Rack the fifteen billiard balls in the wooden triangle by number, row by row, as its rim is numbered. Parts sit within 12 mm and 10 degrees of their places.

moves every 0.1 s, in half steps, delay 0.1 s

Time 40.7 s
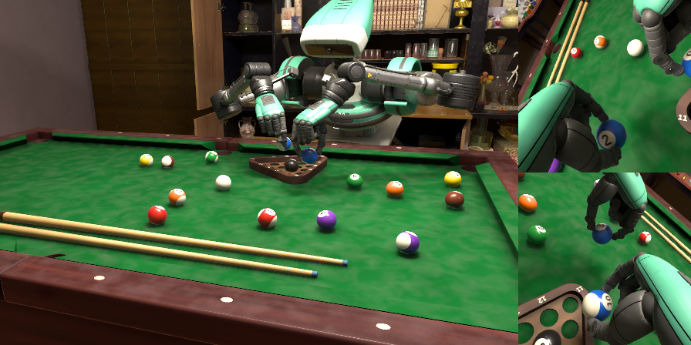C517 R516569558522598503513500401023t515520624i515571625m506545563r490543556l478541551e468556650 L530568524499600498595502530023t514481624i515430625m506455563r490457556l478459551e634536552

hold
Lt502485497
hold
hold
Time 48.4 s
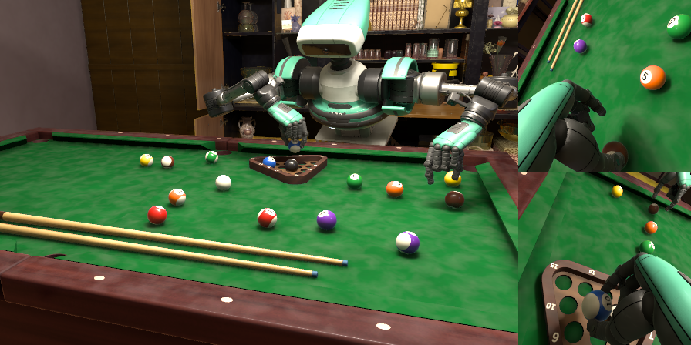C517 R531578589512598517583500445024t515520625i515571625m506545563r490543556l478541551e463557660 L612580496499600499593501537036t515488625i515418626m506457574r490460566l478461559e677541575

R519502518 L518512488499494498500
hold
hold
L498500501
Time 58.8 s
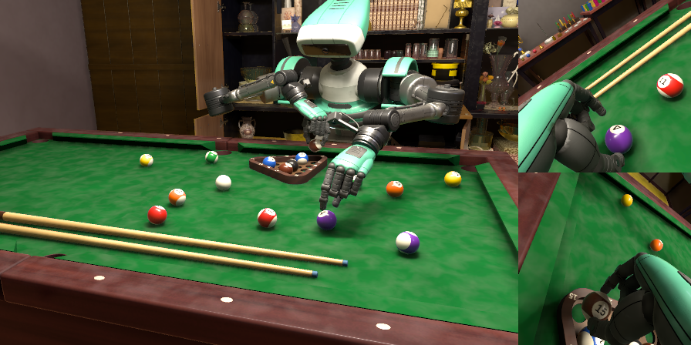C517 R546578594501600501580500441022t516521624i515571625m506545562r490542556l478542551e463555658 L537582468469595490551525582037t515489624i515418626m506456574r490460566l478461560e626545551

L501500502
R501498502
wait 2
L500498500
R500502500 L499504498t500495500i500505500
R500510500 L499514498
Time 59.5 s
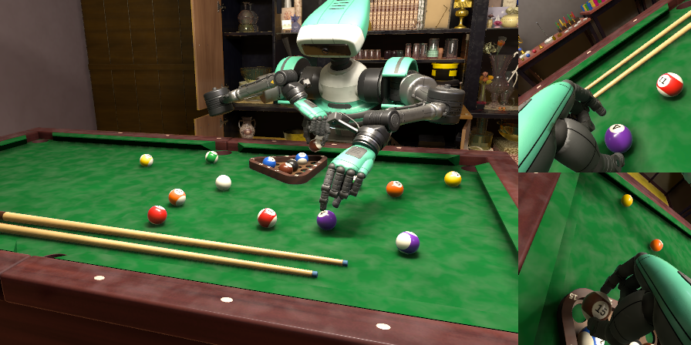C517 R546578594501600501580500441022t516521624i515571625m506545562r490542556l478542551e464555658 L537583468469595490551525582037t515489624i515418626m506456574r490460566l478461560e626545551

R499518498 L496522498i500505500
R499524498 L496522498t500496500i500506500
R500524500 L496520498t500496500i500506500
R501524502e498506508 L498514497i500506500
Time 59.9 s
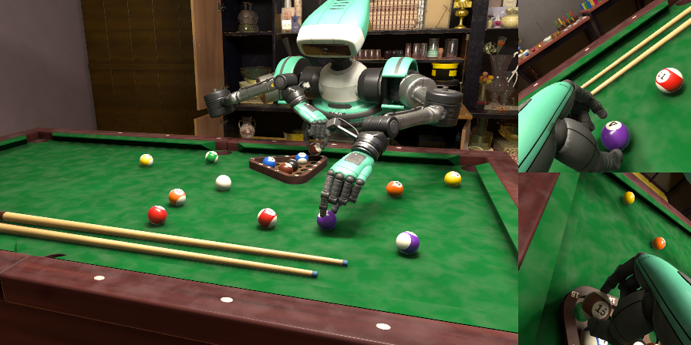C517 R546583594501600501580500441022t516521624i515571625m506545562r490542556l478542551e464557659 L536587468469595490551525582028t515483624i515425626m506456574r490460566l478461560e625547551

R502520499e497504507 L499508498t500496500i500506500
R500516500e499504506 Lt500496500i500501500
R500514500 L500502500502500499500t500499500i500503499
R500510500 Lt500495499i501509498m500500499r500500499l501500499
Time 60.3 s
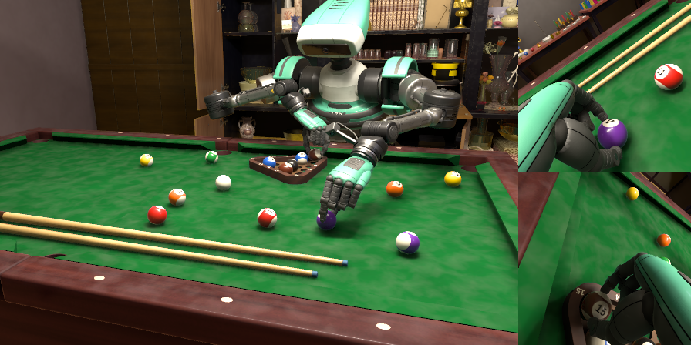C517 R546587594501600501580500441022t516521624i515571625m506545562r490542556l478542551e464558660 L536588467469595490551525582023t515480624i515427626m507456574r490460566l478461560e624548551

Lt501490498i502515497m500500497r500500497l501500497
R500500500 Lt501486497i502516496
Lm500500497r500500497l501500497
Lm500500497r500500497l501500497
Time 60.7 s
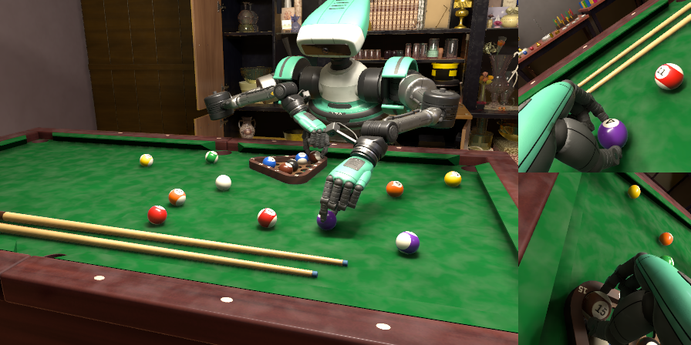C517 R546588594501600501580500441022t516521624i515571625m506545562r490542556l478542551e464559660 L536589467469595490551525583022t515480624i515430625m507456571r490460563l479461557e623548551

Lm500500497r500500497
R500500500t501507499i500493499 L501488502i502515497m500500497r500500497l500500498
R501504497t500501500i500499500 L501466504m500500497r500500497l500500498
Rt500499500i500501500 L496442519
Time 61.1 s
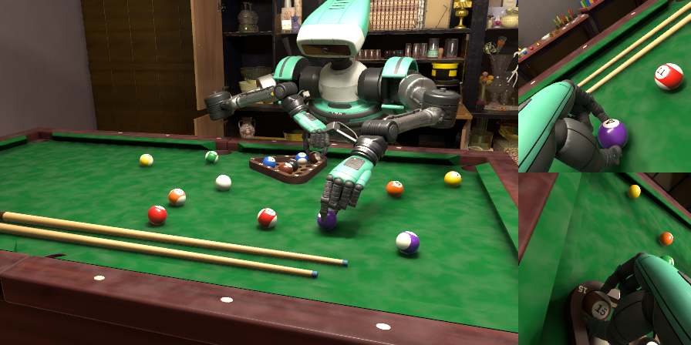C517 R546588594501600501580500441023t516520624i515570625m506545562r490542556l478542551e464559660 L536586468470595491551524583022t515480624i515431625m507456567r490460560l479461554e624547551

Rt500499500i500502500 L491428547t501486497m500500497r500499498l500499498e535466498
R498492501t500499500i500503500 L485440578500502500500e549468501
R494474502500500500500t500498500i500505500 L479464598m500500497r499499498
R473460503497502499500t500492500i500510500m500499504r500500503l501498502 L477484609500504500500
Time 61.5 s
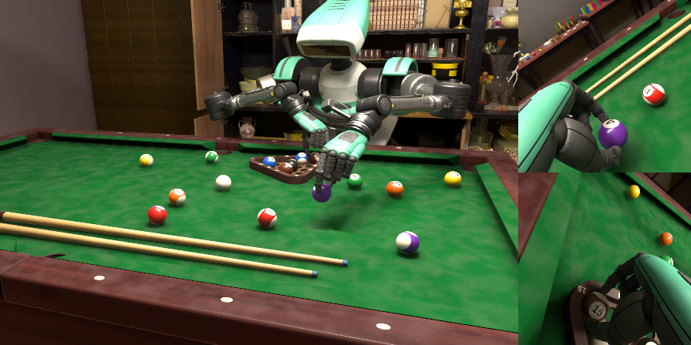C517 R545585594501600500580499441027t516518625i515574625m506545562r490542556l478542551e463558660 L532574484469595490552525582022t515480624i515431625m507456564r490459557l479460552e633541551

R439460510497504499500m500498507r500499503l500499503 L476494615m500499498r499499499l500499499
R408470513498508497500t499495500m500499508r500498507l501498506 L477498617501504502500
R392484515498512497500m500499507l500500504e478480597 L474500616e517496503
R386494516498514497500m500500505l500500502e484478602 L476500615502504499500r500498499l500499499
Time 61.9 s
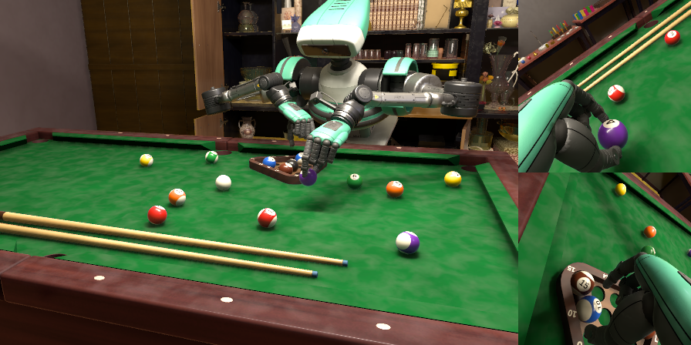C517 R526580596503600498576496435036t515512625i515582625m506543572r490540563l478540556e459555675 L527574508468594490553526581023t515480624i515431625m507455562r490459557l478459551e639541553

R384498517496514498500r500500502l500500502 L474498616
R384500517496514498500r500500502 L476500615502504499500
R383500516498514497500 L476500615
R386500516498514497500m500500501r500500502l501500501 L476500612
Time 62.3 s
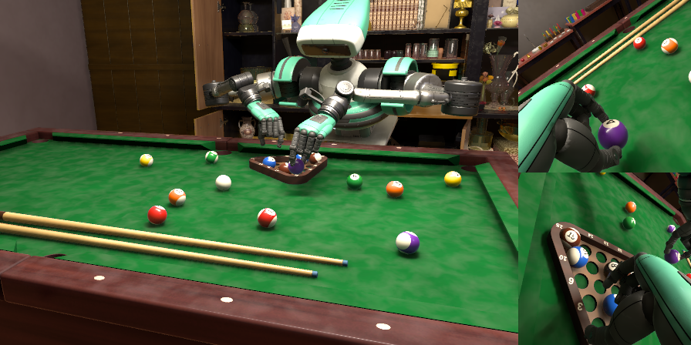C517 R501580599505600495569493428036t515511625i515582625m506544574r490540565l478540558e458551694 L522574532469595491555525580023t515480624i515431625m507455562r490457556l478458551e638541552

R386500516496514498500 L476498612500504500500e468496495
R386500516496514498500l501500501 L475498613e461492495
R384500517498514497500l500499501 L477498614e451494495
R390502516498512497500 L479502608500502500500e446498495
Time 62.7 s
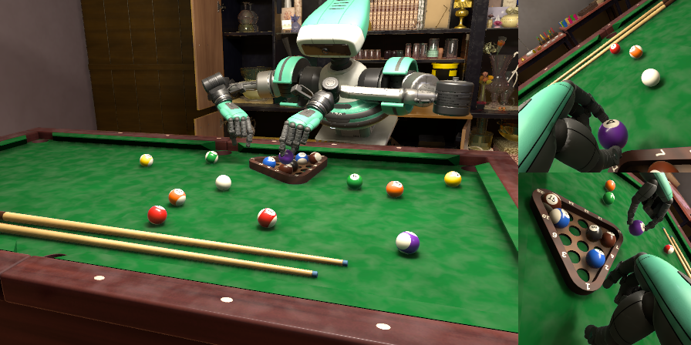C517 R477580602507599492561489421036t515511625i515582625m506543574r490540566l479539559e460547705 L517574556468594492556526579023t515480624i515431625m507455562r490457556l478458550e629540551

R399504515496512498500 L479504598500504500500e443500497
R418508511497510499500 L483508579e450502500
R441516508499508498500 L489514555
R466516503500506500500 L493516533
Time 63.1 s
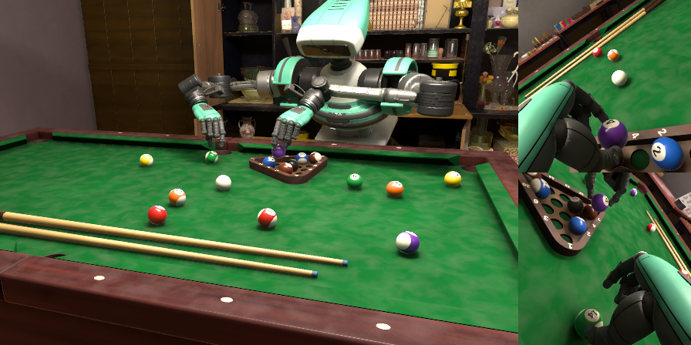C517 R463582604508599489556487418036t515511625i515582625m506543574r490540566l478539560e461546707 L514576570468594492557526578023t515480624i515431625m507455562r490457556l478458550e619541551

R487508502 L497508514
L501502504502502499500
hold
hold
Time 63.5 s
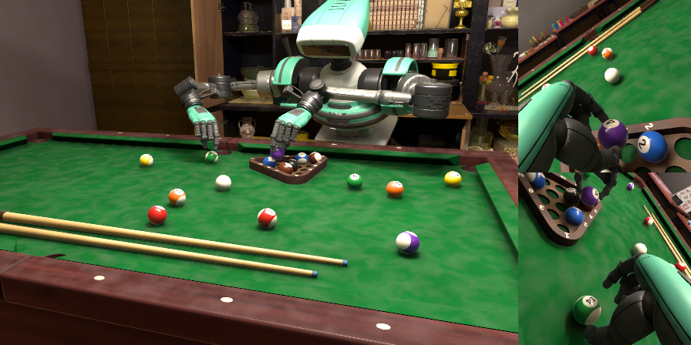C517 R461583604508599489555487417036t515511625i515582625m506543574r490540566l478539560e461546708 L514578572468595493558525578023t515480624i515431625m507455562r490457556l478458550e618542551

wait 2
L499498498
hold
L500498500
hold
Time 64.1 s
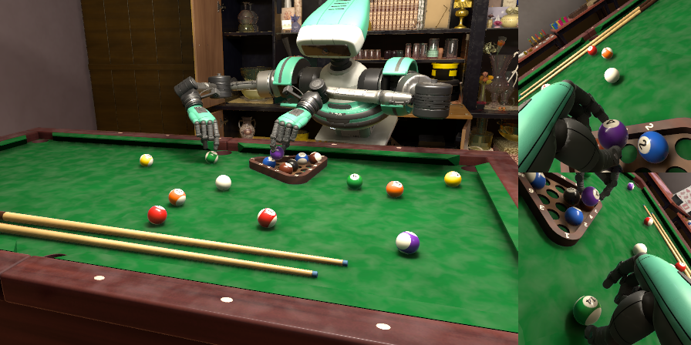C517 R461583604507599489555487417036t515511625i515582625m506543574r490540566l478539560e461547708 L513578571468595493558525578023t515480624i515431625m507455562r490457556l478458550e618542551

hold
R503510501t500505500i500495500 L501506502
R503520501 L502514503
R503526501i500495500 L502522503
R502522499t500504500i500495500 L502526503
R502518499t500504500i500495500 L501526502498498501500
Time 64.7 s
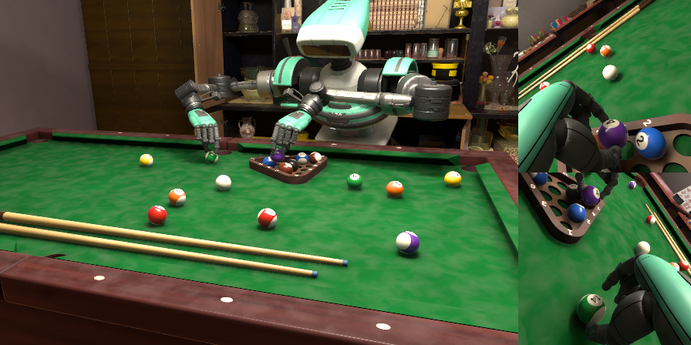C517 R461587604508599489555487417029t515516625i515577625m506543574r490540566l478539560e461547708 L514581572468595493558525578023t515480624i515431625m507455562r490457556l478458550e618544551

R502514499t500504500i500495500 L501524502
Rt500504500i500495500 L501520502e498504501
Rt500499500i500498500 L500514500
Rt500505499i500495499m500500499r500500499 L500510500
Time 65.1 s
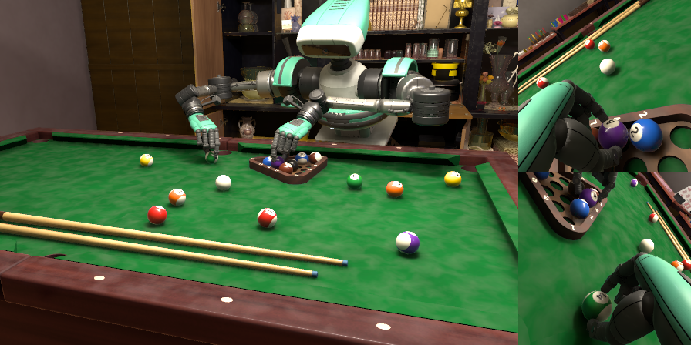C517 R462590604508599489555487417024t515519625i515572626m506543574r490540566l478539560e461547708 L514586572468594492557526578023t515480624i515431625m507455562r490457556l478458550e618546551

Rt501511498i501490498m500500497r500500497l501501498 L501508502
Rt501516497i501487497 L500504500
Rt501514497m500500497r500500497l501501497
Rt501515497i502485497m500500497r500500497
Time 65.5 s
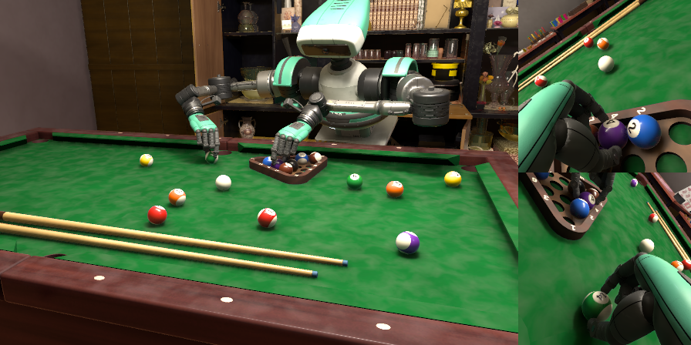C517 R462590604508599489555487417022t515521624i515571625m507544571r490540563l479540557e461547708 L514588572468594492557526578023t515480624i515431625m507455562r490457556l478458550e618546551

Rm500500497l501500498 L501498502
Rm500500497r500500497l500500498
hold
Rm500500497r500501497l500500498
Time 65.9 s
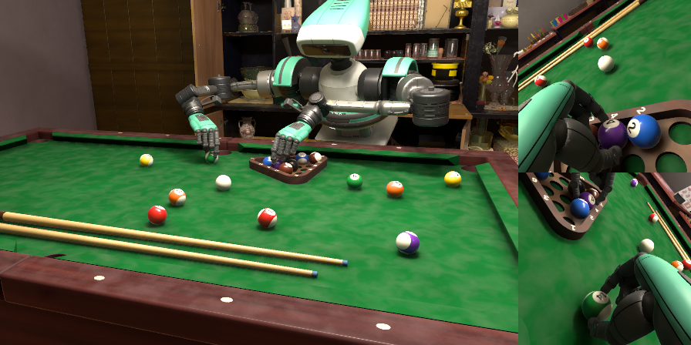C517 R462590604508599489555487417022t515521624i516571625m507544568r490540560l479540555e461547708 L514588572468594492557526578023t515480624i515431625m507455562r490457556l478458550e618546551

L501498502
Rm500500497r500501497l500501498
hold
Rm500501498r500501498l500501498
hold
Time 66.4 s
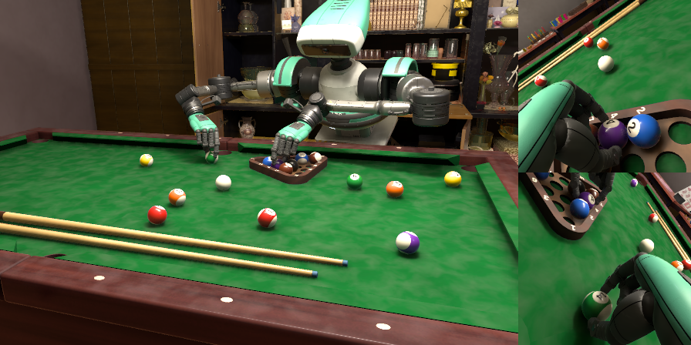C517 R462590604508599489555487417022t515521624i516571625m507544564r490541557l478541552e461547708 L514588572468594492557526578023t515480624i515431625m507455562r490457556l478458550e618546551

R501492502 L500500500t500493499i501507499
R501478502m500501499r500502499l500501499 L497502499t500501500i500501500
R506458498500498500500 Li500499500
R517442496500494500500 L500498500t500502500i500499500
R535440491500486500500 L503488501t500502500i500498500
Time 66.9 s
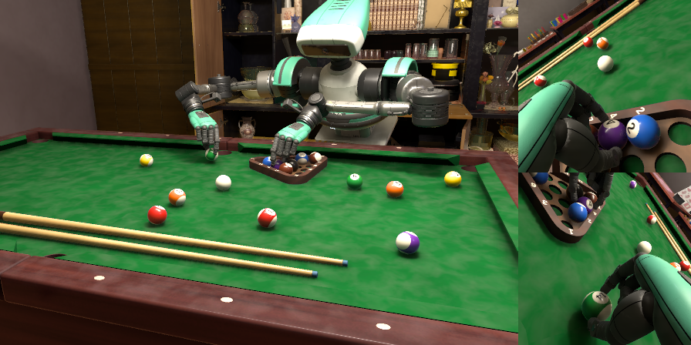C517 R462584603508599489556487418022t515521624i516571626m507545563r490543555l478542551e461547707 L513588572468594492557526578025t515482624i515429626m507455562r490457556l478458550e617547551

R558450485500482500500e492500474 L504472502t500503500i500497500
R574468482502478499500e492504470 L504458488t500508500i500490500m500501504r500502504l500501503
R580482480502478499500e492510462 L502448460498498501500t500506500i500490499m500502507r500501503
R582492479500476500500e492514460 L498454432498494501500t500503500m500502508r500502507l501502506
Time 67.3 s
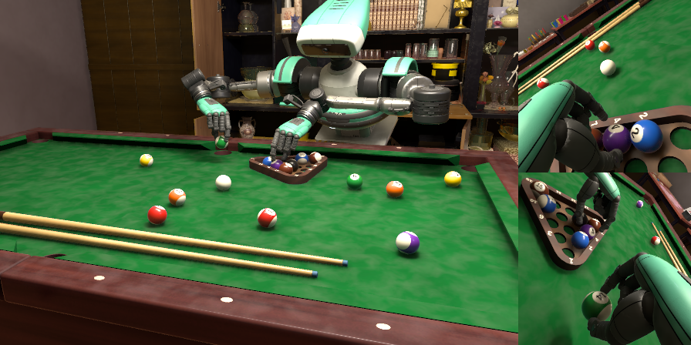C517 R475575601509599491566488426023t515521624i516571626m507545563r490543555l478542551e459548700 L514582570468594492557526578033t515487624i514423626m507456564r490458558l478459552e620543551

R584496478499476498500e494514458 L494472408498492501500m500501507l501501503
R585498479499478498500 L490488396497492502500m500500505r500500504l500500502
R584498478500478500500 L490498391495492503500r500500502l501501503
R584500478500478500500 L491502393495492503500r500500502e512500499
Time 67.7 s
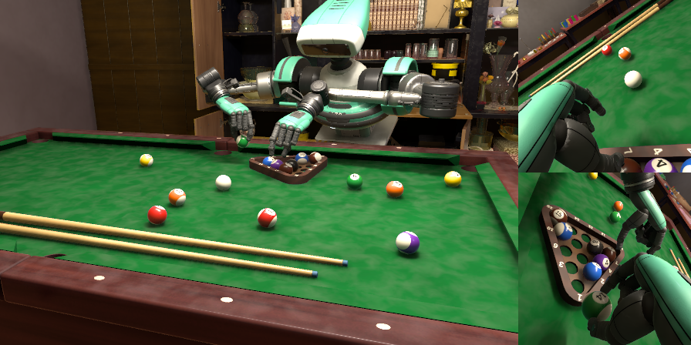C517 R492575596511599492577487438023t515521624i516571626m507545563r490543555l478542551e458551691 L512577551467594489552528580036t515488624i514418625m507457573r490459563l478460556e624542551

R584498478500478500500 L490500391497492502500l501501503e504496499
R585498479500478500500 L490498391497492502500r500500502e497498499
R585496479499476498500 L491498393495492503500e493502500
R585500479499476498500 L491500393495492503500e486504500
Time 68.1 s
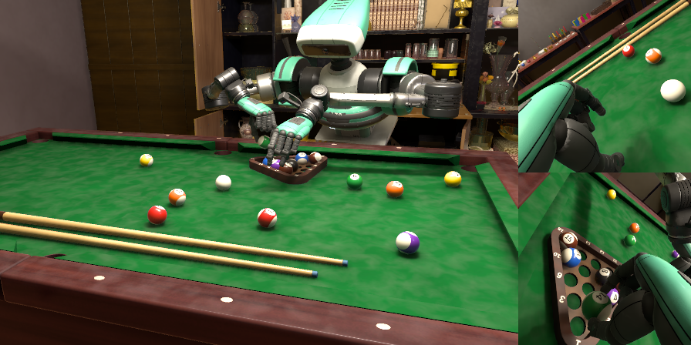C517 R510575592511599495587488452023t515521624i516571626m507545563r490543555l478542551e459554677 L510577528467593485547530583036t515488624i514418625m507457574r490459566l479461559e624542551

R582498479500478500500 L488500392495492503500e478504500
R582498479500478500500 L488502392495492503500e471504500
R580500480500480500500 L488502392494492502500e465504502
R573502483499482498500 L488500392494490502500e457504505
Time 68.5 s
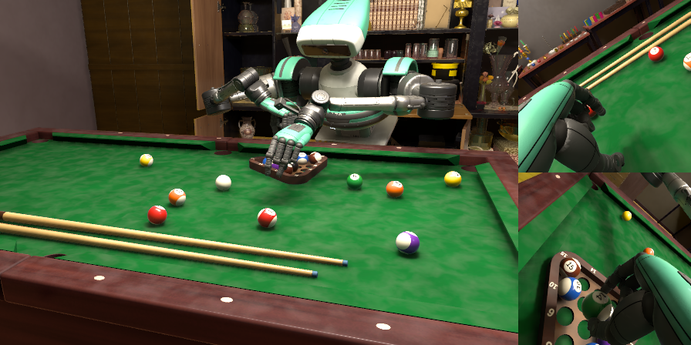C517 R527575587512599497594487467022t515521624i516571626m507545563r490543555l478542551e462556662 L508577505466592480542533584036t515488624i514418625m507457574r490459566l479461559e618542551

R563504487499482498500 L489500394495490503500e450504507
R548508489500486500500 L491504400495492503500e445506508
R534514494500490500500 L490512410495494503500e442508510
R519516497499494498500 L490522432497494502500
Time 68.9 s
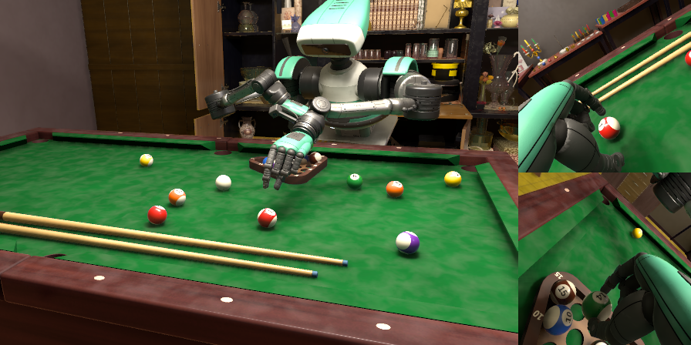C517 R539576585512599498597488478022t515521624i516571626m507545563r490543555l478542551e466558653 L506578483466591476537536586036t515488624i514418625m507457574r490459566l479461559e607543553

R508508497499496498500 L494530458496494501500
L498526482
L498516494
hold
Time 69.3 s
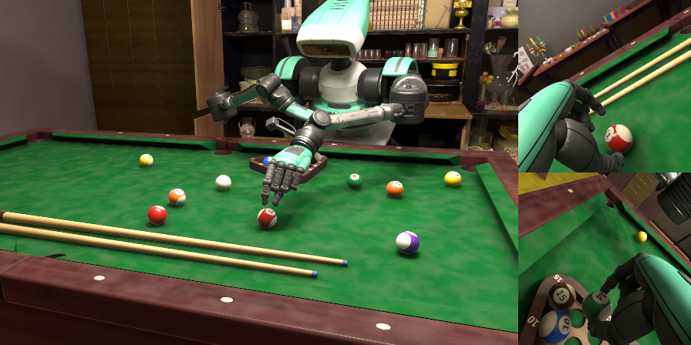C517 R541578584513599498597487480023t515521624i516571626m507545563r490543555l478542551e467559653 L505583474467591474534538586036t515488624i514418625m507457574r490459566l479461559e602546554

hold
L499498503
R499502503 L500504500t500495500i500505500
R498510501 L498512497
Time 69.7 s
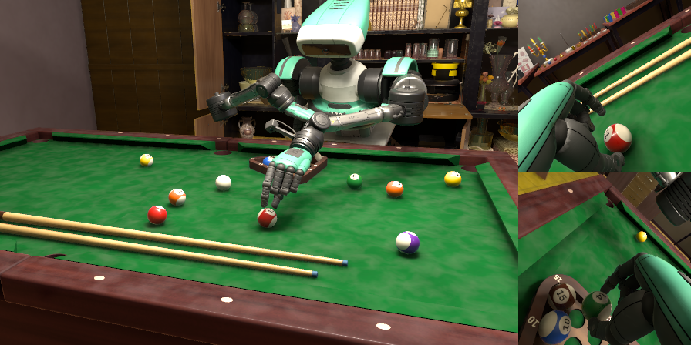C517 R541578584513599498597487480023t515521624i516571626m507545563r490543555l478542551e467559653 L505584475467590473534538586036t515488624i514418625m507457574r490459566l479461559e602546555

R499520498 L495520496501500502500i500505500
R499526498499500503500 L496520493t500496500i500505500
R500528500 L498518494498500501500
R500526500e497504507 L498512497498500501500t500497500i500504500
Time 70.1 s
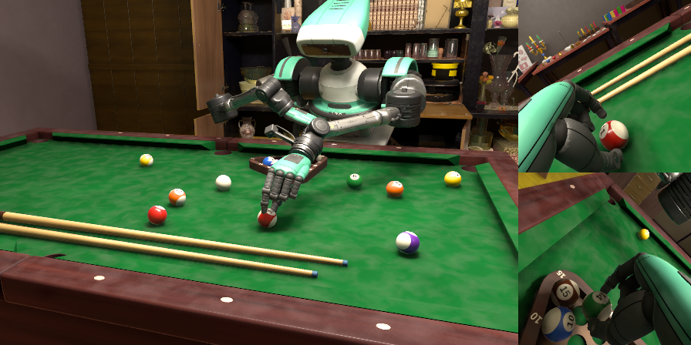C517 R541583584512599498597488480023t515521624i516571626m507545563r490543555l478542551e467561654 L504588473466590474534538586027t515483624i514424625m507457574r490459566l479461559e599548556

R501522502 L499508498t500497500i500504500
R500518500 Lt500496500
R500514500 Li500499500
R500510500 L500500500t500496500i501504500
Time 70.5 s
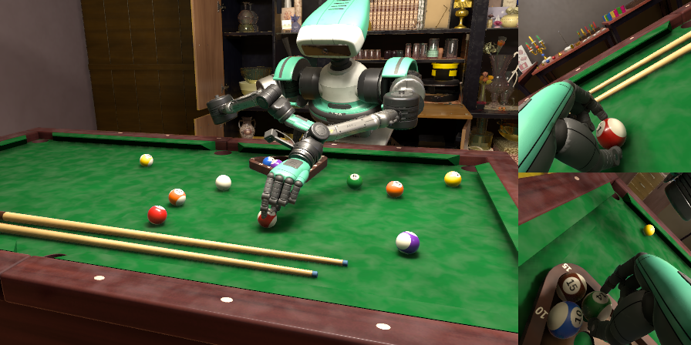C517 R541588584512599498597488480023t515521624i516571626m507545563r490543555l478542551e467562655 L504589473466590473534538586024t515480624i514427625m507457574r490459566l479461559e599549556

R500506500 Lt501492499i502510499m500500498r500500497l500500498
Lt501487497i502515497m500500497
Lm500500497r500500497l501500497
Lt501485497i502515497m500500497r500500497l501499497
